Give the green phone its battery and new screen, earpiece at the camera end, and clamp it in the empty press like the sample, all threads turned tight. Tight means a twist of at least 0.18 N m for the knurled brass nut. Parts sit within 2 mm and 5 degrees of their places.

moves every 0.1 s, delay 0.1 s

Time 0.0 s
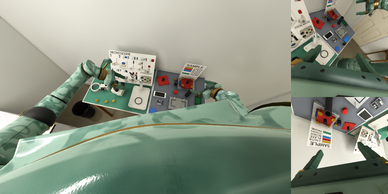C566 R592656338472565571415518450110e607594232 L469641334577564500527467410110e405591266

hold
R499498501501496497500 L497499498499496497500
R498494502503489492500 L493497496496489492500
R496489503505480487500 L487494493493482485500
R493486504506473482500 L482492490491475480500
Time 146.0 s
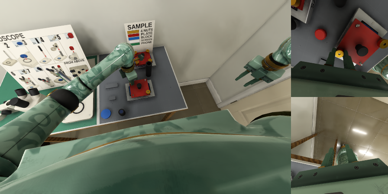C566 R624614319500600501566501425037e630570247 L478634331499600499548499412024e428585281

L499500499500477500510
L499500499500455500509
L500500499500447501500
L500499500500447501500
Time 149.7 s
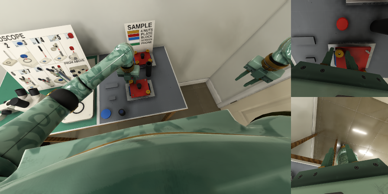C566 R624614319500600501566501425037e630570247 L478634332499600499600501494037e427585281

L496476498500499500500
L484471492500494500500
L469472484500489500500
L457479479500485500500e454492487
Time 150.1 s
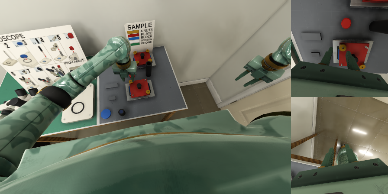C566 R624614319500600501566501425037e630570247 L473624329499600499600501500042e422581282

L452487476499483500500e452494480
L449491475499482500500e451492475
L448492474499481500500e452489471
L448491474499481500500e455487468
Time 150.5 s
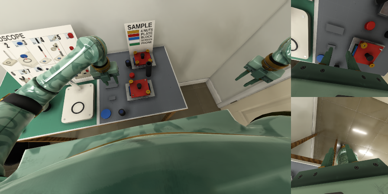C566 R624614319500600501566501425037e630570247 L450618318500600500596500529042e397577271

L449491475499482500500e458486466
L449491475499482500500e461484463
L449491474499481500500
L449491475499481500500
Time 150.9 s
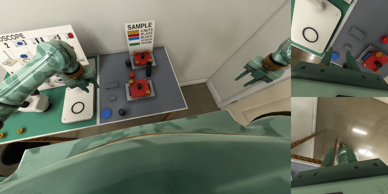C566 R624614319500600501566501425037e630570247 L431614308500600500586500551042e383572259

L449492475499482501500
L449492475499482501500
L449491475500482500500
L449490475500482500500
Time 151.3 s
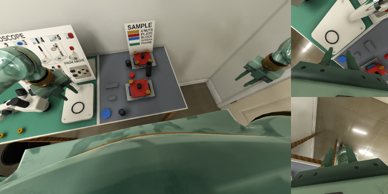C566 R624614319500600501566501425037e630570247 L409611297500600499569500573042e370562240

L449490475500482500500
L449491476500482500500
L449491476500482500500
L450491476499482501500
